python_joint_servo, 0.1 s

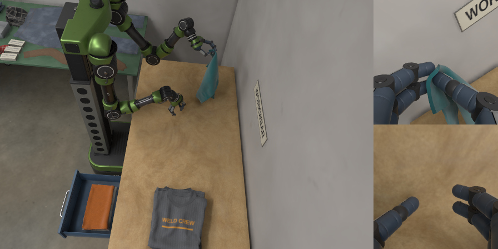R joints -11 -7 120 12 -70 159, 484 -122 934, 11 0 -99, -85 -52 -9, 40, tips 0 -29 145, 12 28 147, -12 28 146. L joints -4 30 121 37 -106 52, 684 98 1286, 93 -17 -33, -34 -75 -57, 0, tips 0 5 141, 12 -9 145, -12 -7 144. Torso joints 683. Base. Camera 383 -1261 2432, 9 56 -82, 99 -1 10
right.servo_j([-0.196, -0.116, 2.098, 0.216, -1.215, 2.780])
right.gripper.move(0.040)
right.move_thumb(0.000, -0.029, 0.145)
right.move_index(0.012, 0.028, 0.147)
right.move_middle(-0.012, 0.028, 0.146)
left.servo_j([-0.076, 0.523, 2.114, 0.642, -1.855, 0.906])
left.gripper.move(0.000)
left.move_thumb(0.000, 0.005, 0.141)
left.move_index(0.012, -0.009, 0.145)
left.move_middle(-0.012, -0.007, 0.144)
torso.move(0.683)
base.move(0.000, 0.000, 0.000)

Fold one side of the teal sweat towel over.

right.move_thumb(0.000, -0.030, 0.145)
right.move_index(0.012, 0.028, 0.146)
left.move_thumb(0.000, -0.014, 0.131)
left.move_index(0.012, 0.007, 0.137)
left.move_middle(-0.012, 0.009, 0.137)
